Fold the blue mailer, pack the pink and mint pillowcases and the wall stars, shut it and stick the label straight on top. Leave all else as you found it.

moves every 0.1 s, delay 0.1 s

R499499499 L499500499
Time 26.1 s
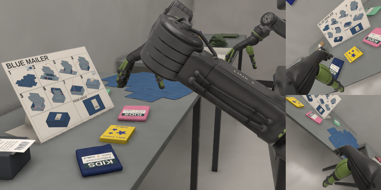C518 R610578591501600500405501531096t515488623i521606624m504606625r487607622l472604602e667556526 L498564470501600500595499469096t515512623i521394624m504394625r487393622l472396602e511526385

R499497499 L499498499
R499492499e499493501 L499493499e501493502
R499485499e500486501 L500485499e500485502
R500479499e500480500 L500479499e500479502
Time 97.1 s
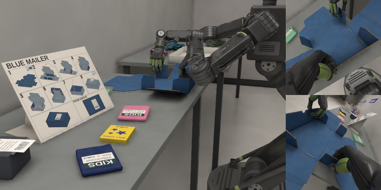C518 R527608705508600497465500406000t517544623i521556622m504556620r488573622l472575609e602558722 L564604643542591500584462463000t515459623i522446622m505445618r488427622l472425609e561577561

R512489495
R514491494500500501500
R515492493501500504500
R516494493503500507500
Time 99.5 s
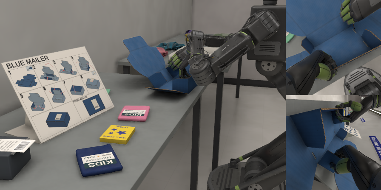C518 R547604698435571525464500407000t516545622i521558622m504557620r488573622l472575609e651573745 L564604643542591500584461463000t514461623i522448621m505446618r488427622l472425609e561577561

R514512497504502508500
R514512498504503508500
R513512498504503508500
R513512498504503508500
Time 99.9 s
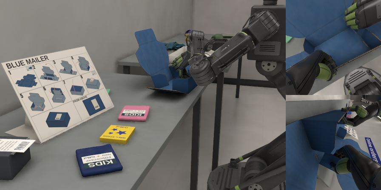C518 R552605697426560532460500408000t515545622i521557622m504557619r488573622l472575609e660577742 L564604643542591500584461462000t514461623i522448621m505446618r488427622l472425609e561577561

R512512498504503507500
R509513499502502505500
R506514499501501502500t500509496
R503512500501501500500t502515493
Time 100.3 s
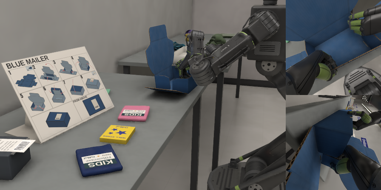C518 R556607696421550536458499409000t514544623i521557622m504557619r488573622l472575609e668582739 L564604643542591500584461463000t514460623i522448621m505446618r488427622l472425609e561577561

Rt505521489
Rt508527486
Rt508527485
Rt508527485
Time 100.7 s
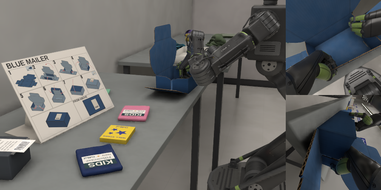C518 R557608696421549537457499409000t514542623i521554621m504555618r488573622l472575609e668583738 L565604643542591500584461462000t514460623i522448621m505446618r488427622l472425609e561577561

hold
L500505499500499501500t501481492i500502499m500504499
Lt500495499i500501500m500501500
Lt500501500i500498500m500499500r500498500l500498500
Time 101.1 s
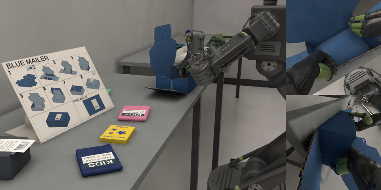C518 R557608696421549537458500409000t514543622i521555621m504556618r488573622l472575609e668583738 L564604643541591500585462463000t515461623i522448621m505446618r488427622l472425609e561578561

Lt500503500i500496501m500496501r500496500l500496500
Lt500509500i501491501m500491502r500493500l500493500
Lt500526500i500477503m500481505r500486500l500483498
Lt500525501i500477503m500477506r500486500l500486499
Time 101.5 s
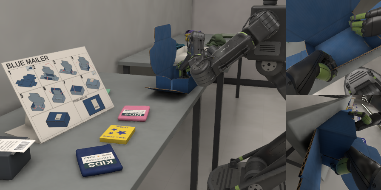C518 R557608696421549537458499409000t514543622i521555621m504556618r488573622l472575609e668583738 L564605642541591500585462463012t514467623i522441622m505440619r488422622l472419609e561578561

L500499500t501517501i499481503r500493500l500494500
Li499491501m499491502r500502500l501504501
Li499496500m499496501r500506500l501507501
hold
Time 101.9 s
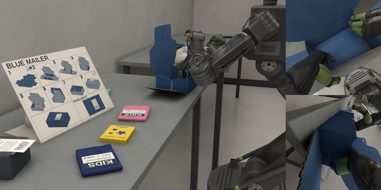C518 R557608696421549537458499409000t514543622i521555621m504556618r488573622l472575609e668583738 L565605642541591500585462463055t515489624i522419626m504419625r488413622l473411609e561578561

Li500499500
Li500499500
hold
L499493500500501500500
L498474498500502500500e489485503
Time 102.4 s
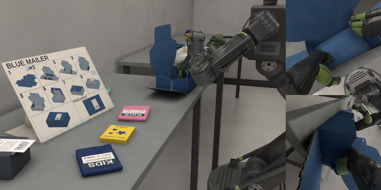C518 R557608696421549537458499409000t514543622i521555621m504556618r488573622l472575609e668583738 L565605642541591500585462463056t515489625i521417625m504418625r488417622l473414609e561578561

L495461495501504502500e484476499
L488468488502509505500e490479487
L483481482504514507500
L481491480504516508500
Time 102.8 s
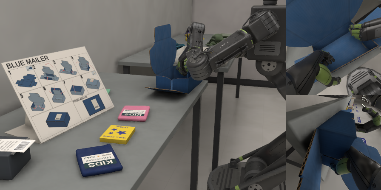C518 R557608696421549537458499409000t514543622i521555621m504556618r488573622l472575609e668583738 L561592639536593499582468454056t515489625i521417625m504417625r488417622l473414609e557569556

L482496480504516509500
L481498480504516509500
L481498480504516508500
L481498480504516508500
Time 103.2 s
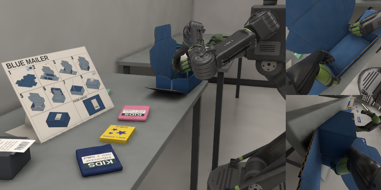C518 R557608696421549537458499409000t514543622i521555621m504556618r488573622l472575609e668583738 L552590630523597498572481433056t515489625i521417625m504417625r488417622l473414609e561565541

L481498480504516509500
L481498480504516509500
L481498480504516508500
L481498480504516508500
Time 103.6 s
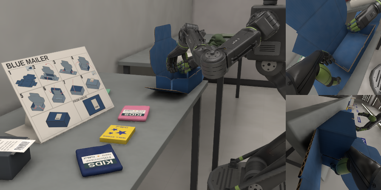C518 R557608696421549537458500409000t514543622i521555621m504556618r488573622l472575609e668583738 L543589621510600500555495417056t515489625i521417625m504417625r488417622l473414609e567561528

L481498481505516509500
L482498481504516509500
L481498480504516509500
L481498480504516508500
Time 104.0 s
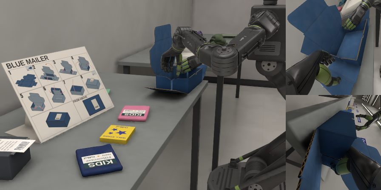C518 R557608696421549537458500409000t514543622i521555621m504556618r488573622l472575609e668583738 L535588613497600506533507406056t515489625i521417625m504417625r488417622l473414609e574556519

L481499480504516508500
L480499480504516509500
L480499480504516509500
L481498480504516509500
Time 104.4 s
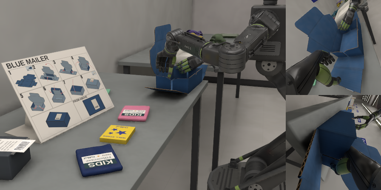C518 R557608696421549537458500409000t514543622i521555621m504556618r488573622l472575609e668583738 L526588604487598515509516402056t515489625i521417625m504417625r488417622l473414609e577554515

L481498480503517509500
L480499480503517509500
L480499481504516509500
L480498481504516509500
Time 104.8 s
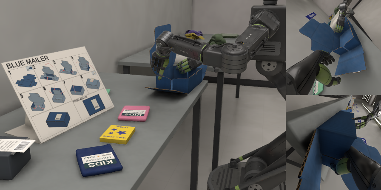C518 R557608696421549537458500409000t514543622i521555621m504556618r488573622l472575609e668583738 L517587595479595525483522404056t515489625i521417625m504417625r488417622l473414609e577555515

L480499480503516509500
L480502480503516509500
L481511481503515508500
L486527487503511506500
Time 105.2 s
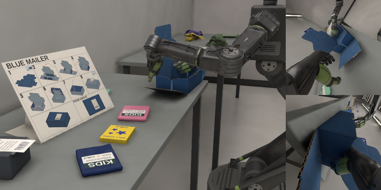C518 R557608696421549537458500409000t514543622i521555621m504556618r488573622l472575609e668583738 L508588587475589537458524413056t515489625i521417625m504417625r488417622l473414609e573559521

L491543493501507503500
L496550497
L499545500
L500525501
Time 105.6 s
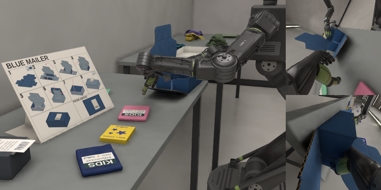C518 R557608696421549537458500409000t514543622i521555621m504556618r488573622l472575609e668583738 L505606584475588541449524417056t515489625i521417625m504417625r488417622l473414609e572567526

L500507501
hold
L500499501500500501500
hold
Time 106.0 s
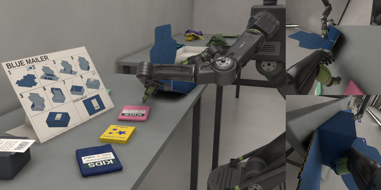C518 R557608696421549537457500409000t514543622i521555621m504556618r488573622l472575609e668583738 L505610584474588541449524417056t515489625i521417625m504417625r488417622l473414609e572568526

hold
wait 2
L500499502
Le499497499
L500499502
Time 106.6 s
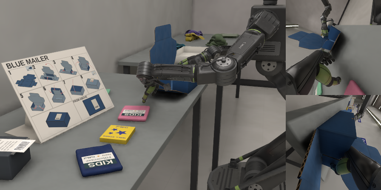C518 R557608696421549537457500409000t514543622i521555621m504556618r488573622l472575609e668583738 L505610584474587541449524417056t515489625i521417625m504417625r488417622l473414609e572567526

hold
hold
L505502513
L511504525
